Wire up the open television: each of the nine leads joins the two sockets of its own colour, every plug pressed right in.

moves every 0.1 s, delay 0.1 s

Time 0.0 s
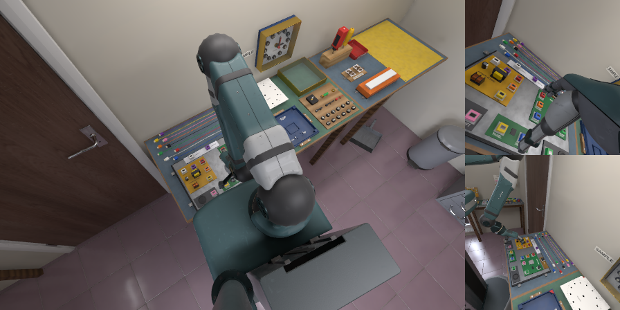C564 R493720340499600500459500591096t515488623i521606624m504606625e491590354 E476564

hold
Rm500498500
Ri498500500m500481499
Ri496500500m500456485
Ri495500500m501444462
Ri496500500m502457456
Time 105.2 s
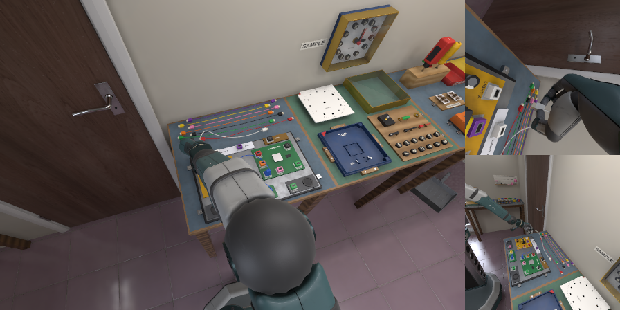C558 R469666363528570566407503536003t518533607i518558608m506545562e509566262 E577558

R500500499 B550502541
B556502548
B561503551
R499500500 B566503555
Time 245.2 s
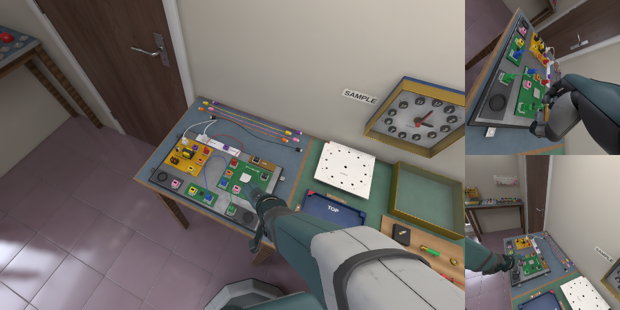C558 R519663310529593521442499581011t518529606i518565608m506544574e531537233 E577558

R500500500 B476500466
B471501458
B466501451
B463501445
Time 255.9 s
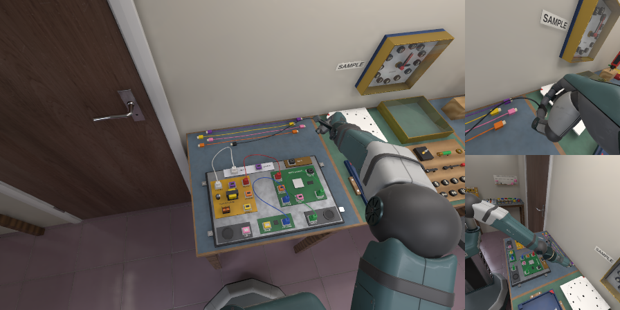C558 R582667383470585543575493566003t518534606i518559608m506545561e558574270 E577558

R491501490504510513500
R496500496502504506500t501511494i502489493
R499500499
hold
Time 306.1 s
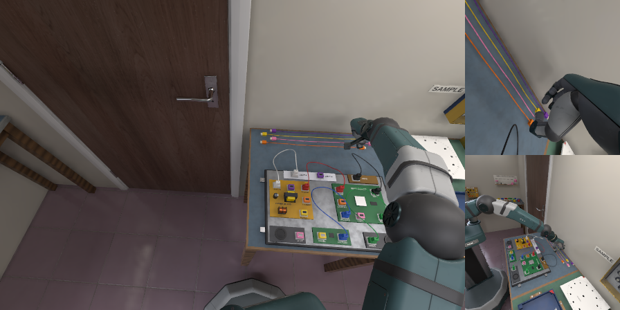C558 R619672373533594500502500600010t518529606i518565608m507544574e570584270 E577558

R531502503500503499500
R515500501500501499500
R505500500
hold
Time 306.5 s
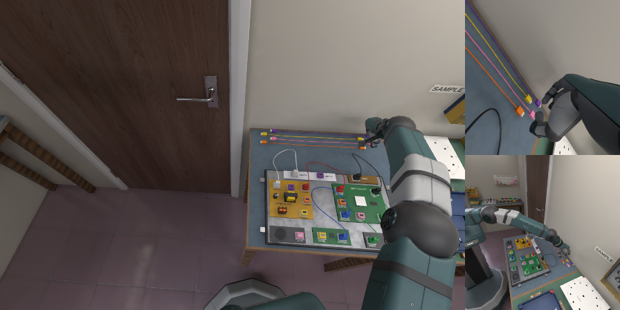C558 R630673374533594498506500600010t518529606i518565608m507544574e576596271 E577558

hold
R497509500i500499500
R493521501501499499500t500502499i500497499m500500499
R492531501501498499500t499500500i500499500m499500500
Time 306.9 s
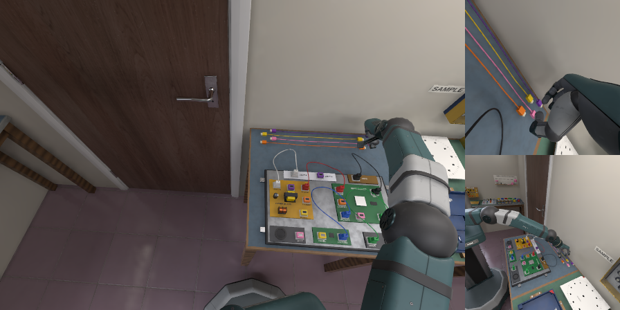C558 R629678375534594499506499600010t518529606i518564608m507544574e576598272 E577558

R494533501t500501500
R497527500
R501518500
R505509499
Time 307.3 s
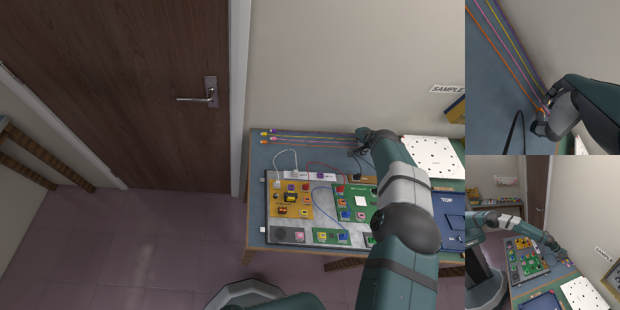C558 R628689375534594499504499600009t518530606i518564608m506543574e576605273 E577558

R507506499500501500500
R505504500
R502504500
hold
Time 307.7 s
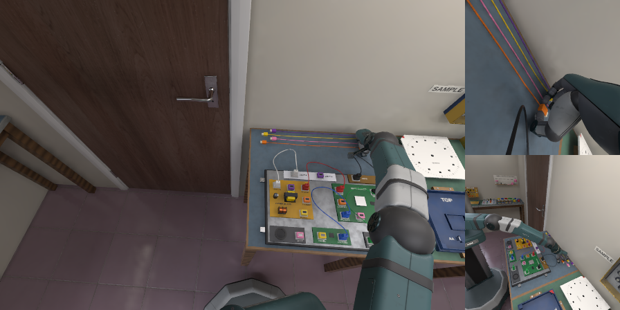C558 R630690375534594499505499600008t518530606i518563607m506543574e577608273 E577558

hold
Rt500504500i500496501
hold
hold
Rt500503500i501495500
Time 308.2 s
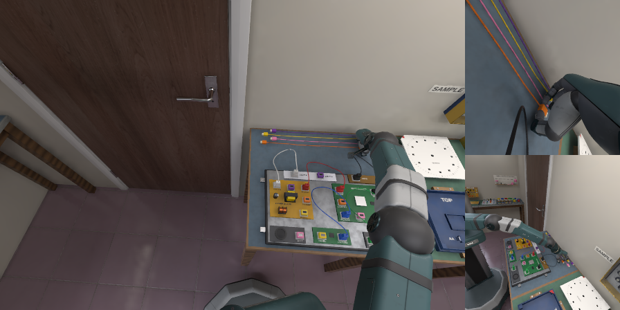C558 R630690375534594499505499600005t518532606i518562607m506543574e577608273 E577558

hold
Rt501502498i501496498
Rt501512493i502487493m501500497
Rt503521486i504479486
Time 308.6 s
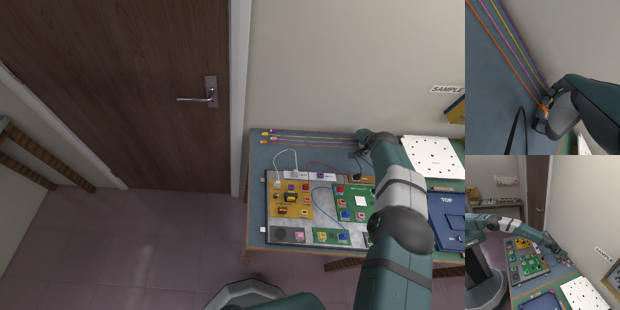C558 R630690375534594499505499600002t518534606i519560607m506543574e577608273 E577558

Rt503523485i505478485m500500497
Rt503523485m500500497
Rt503524484i505477484m500500497
Rm500500497
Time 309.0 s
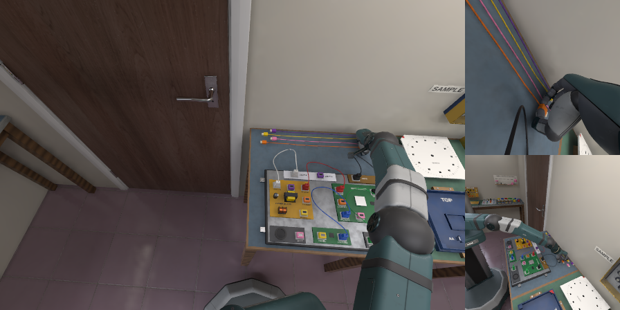C558 R630690375534594499505499600002t518535606i518560607m506543571e577608273 E577558

Rm500500497
R500501499
R499496499i505476484m500500497
R497487499500501501500
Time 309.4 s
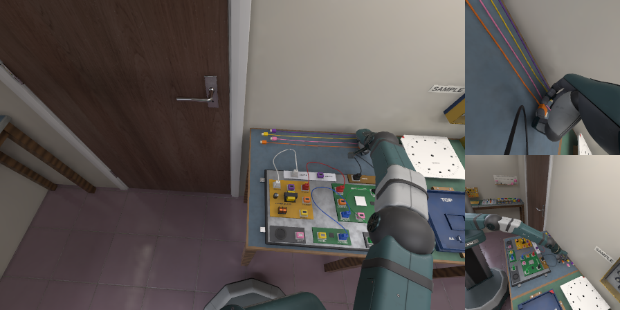C558 R630690375534594499505499600002t518535606i518559608m506544567e577608273 E577558

R495477499502503502500t503523484i505477484m500500497
R489469497505508506500t502520487i504480487m500500497
R485465496508513511500t501516490i503484490
R484468495512520516500t500512493i502487493m500501498
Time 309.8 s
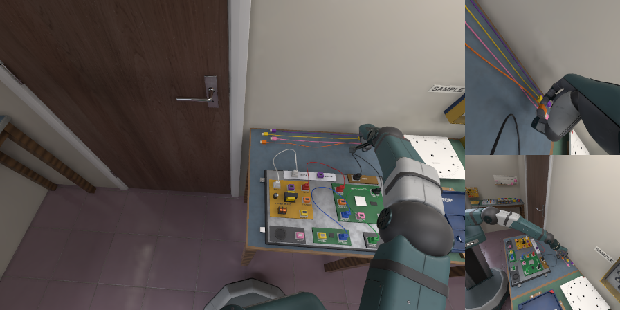C558 R626680374528596502514494599002t518535607i518559608m506544563e575598272 E577558

R486476492515526520500t501512493
R489484490517529524500m500502500
R491490489519531526500
R491493489520531527500
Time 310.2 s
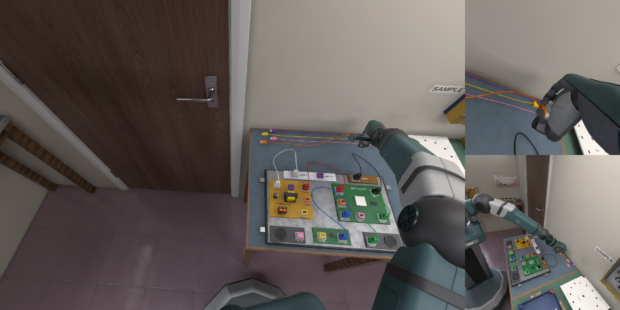C558 R620671371501598519553483583003t518534607i518559609m506545562e573582268 E577558

R490494488520530528500
R490494488520529528500
R490495488520527527500
R492496491516521522500
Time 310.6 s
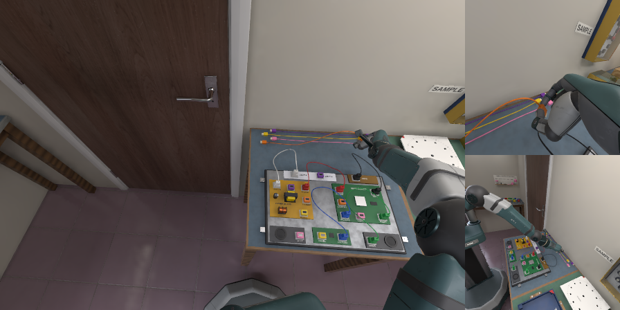C558 R615668368479583551587493548003t518534607i518559609m506546562e572573264 E577558

R494498494510514515500
R497500497505507508500
hold
hold
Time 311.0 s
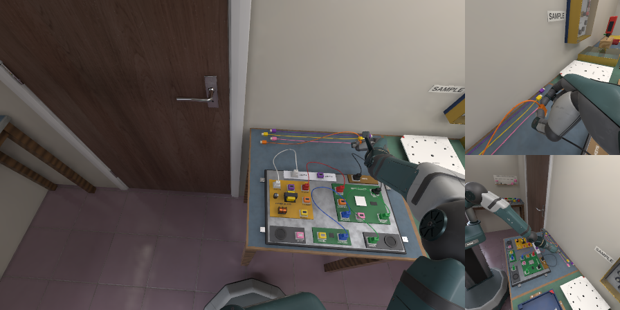C558 R613666366474570566595505531003t518534607i518559609m506546562e571570262 E577558

hold
B495500498
B487500494
B477500489
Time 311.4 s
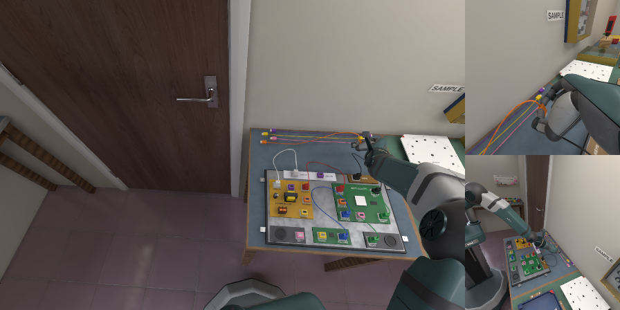C558 R612667366474571566595505532003t518534607i518559609m506546562e570570263 E577558

R498498500 B468500485
B459501481
B451501477
R501499499 B445501475
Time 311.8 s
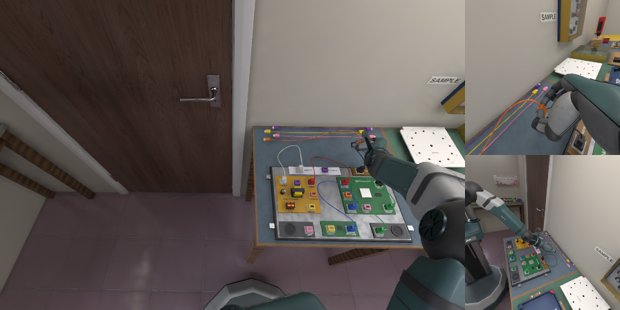C558 R612666366474571566595505532003t518534607i518559609m506546562e572570263 E577558

B439501472
R500500499 B435502468
R500500499 B432502465
B430502465
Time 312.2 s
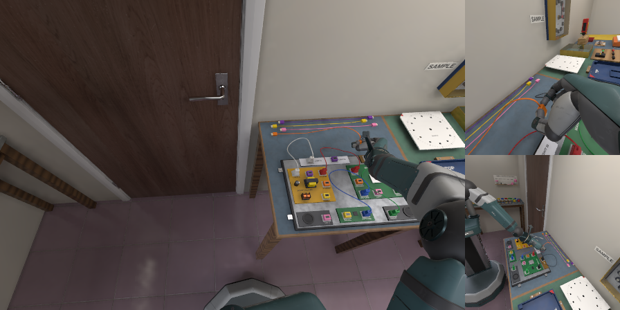C558 R613666366474571566595505532003t518534607i518559609m506546562e573570264 E577558

B429502466
B431502466
B433502467
B436502468
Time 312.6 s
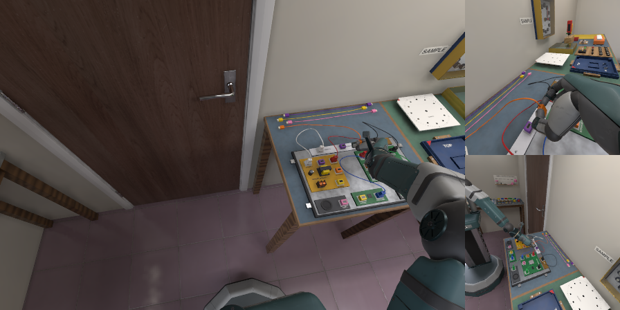C558 R613666366474571566595505532003t518534607i518559609m506546562e573570264 E577558

B441502471
B447502474
B454501478
B463501483
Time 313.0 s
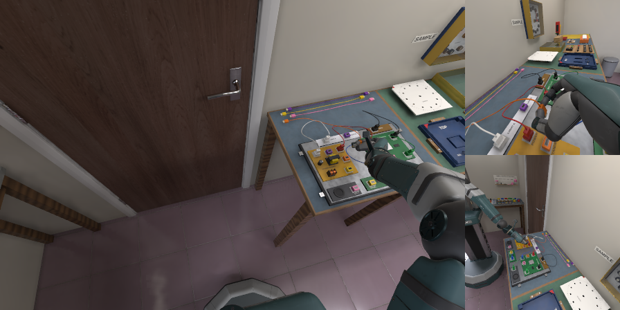C558 R613666366474571566595505532003t518534607i518559609m506546562e573570263 E577558

R499500501 B472501487
B480501490
B490500496
hold
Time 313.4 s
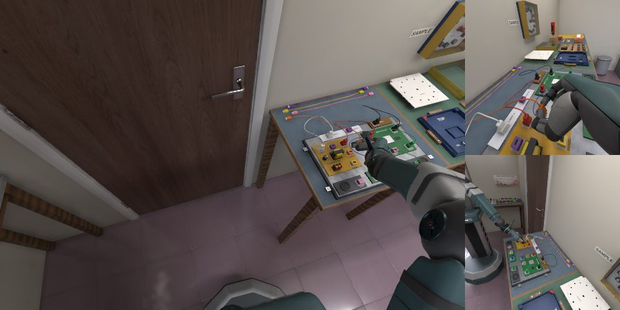C558 R613666366474571566595505532003t518534607i518559609m506546562e571570263 E577558

hold
hold
hold
hold
